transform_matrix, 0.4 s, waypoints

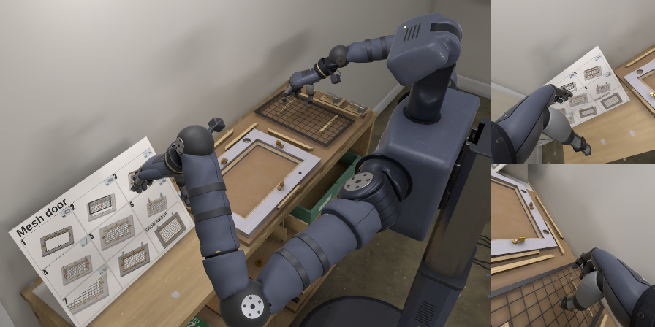R 515 -354 970, 14 7 -99, 85 50 16, 44, tips 15 5 125, 15 83 125, 6 44 74, -10 40 66, -21 39 60. L 481 373 1168, 0 0 -100, -100 0 0, 96, tips 15 12 123, 21 -106 124, 4 -106 125, -13 -107 122, -28 -104 102. Base. Camera -81 951 1954, 39 -64 -66, -85 -52 0
right matrix: -0.500 0.854 0.142 0.515 0.866 0.495 0.070 -0.354 -0.011 0.158 -0.987 0.970; gripper: 0.044; thumb: 0.015 0.005 0.125; index: 0.015 0.083 0.125; middle: 0.006 0.044 0.074; ring: -0.010 0.040 0.066; little: -0.021 0.039 0.060
left matrix: 0.001 -1.000 -0.001 0.481 -1.000 -0.001 -0.001 0.373 0.001 0.001 -1.000 1.168; gripper: 0.096; thumb: 0.015 0.012 0.123; index: 0.021 -0.106 0.124; middle: 0.004 -0.106 0.125; ring: -0.013 -0.107 0.122; little: -0.028 -0.104 0.102
base: 0.000 0.000 0.000

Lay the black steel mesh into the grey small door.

right matrix: -0.592 0.806 0.001 0.497 0.806 0.592 0.001 -0.392 0.000 0.001 -1.000 0.934; gripper: 0.035; thumb: 0.015 0.012 0.125; index: 0.015 0.077 0.125
left matrix: 0.001 -1.000 -0.001 0.481 -1.000 -0.001 0.000 0.374 0.000 0.001 -1.000 1.168
